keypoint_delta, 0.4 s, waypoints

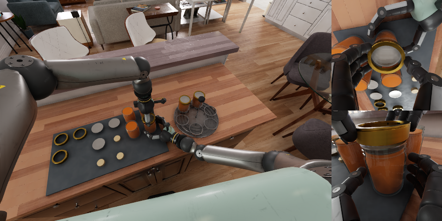R -83 684 397, -83 13 54, 55 0 84, 78, tips 0 -49 145, 23 47 147, 0 47 146, -23 47 147. L -92 604 400, 0 100 -1, 12 -1 -99, 65, tips 0 41 145, 23 -35 146, 0 -42 147, -23 -35 146. Base. Camera 736, 0 80 59, 100 0 0

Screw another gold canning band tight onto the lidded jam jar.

R501500500502500504497500497i500500500m500501500r500501500 L501504501496499513500500485t500476495i500512498m500519498r500512498 B500501500
